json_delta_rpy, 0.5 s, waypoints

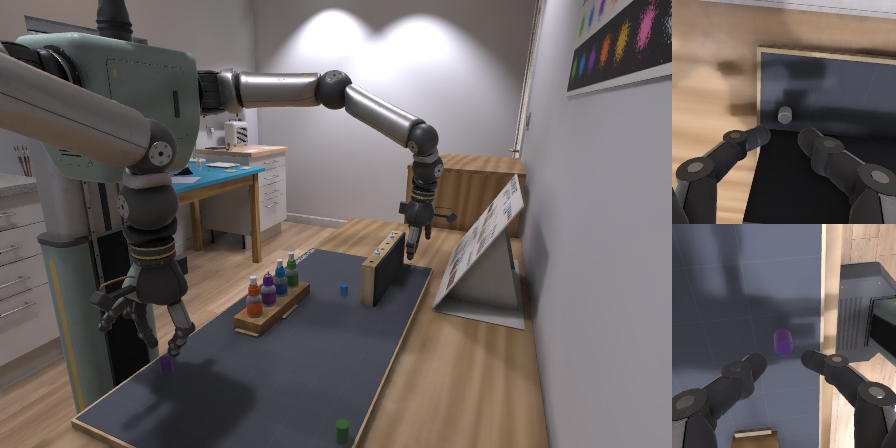R 362 -247 74, -5 1 -100, -100 1 5, 26, tips 0 -23 145, 23 102 129, 0 21 147, -23 102 129. L 641 353 68, -10 4 -99, 0 -100 -4, 21, tips 0 21 145, 23 -103 129, 0 -19 147, -23 -103 129. Base. Camera 815 -634 440, -36 89 -29, 92 38 2

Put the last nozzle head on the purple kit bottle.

{"right": {"position": {"x": 0.1, "y": 0.0, "z": -0.1}, "thumb": {"thumb_x": 0.0, "thumb_y": 0.7, "thumb_z": 0.4}, "index": {"index_x": 0.0, "index_y": 0.1, "index_z": -0.1}, "middle": {"middle_x": 0.0, "middle_y": 0.1, "middle_z": -0.1}, "ring": {"ring_x": 0.0, "ring_y": -0.2, "ring_z": 0.0}}, "left": {"position": {"x": -2.5, "y": 1.1, "z": -31.0}, "rotation": {"roll": 0.5, "pitch": 0.2, "yaw": 0.5}, "thumb": {"thumb_x": 0.0, "thumb_y": -0.1, "thumb_z": 0.1}, "index": {"index_x": 0.0, "index_y": -0.2, "index_z": 0.3}, "middle": {"middle_x": 0.0, "middle_y": 0.1, "middle_z": 0.0}, "ring": {"ring_x": 0.0, "ring_y": -0.1, "ring_z": 0.2}}, "base": {"forward": 0.0, "left": -0.1, "turn_left": 0.0}}
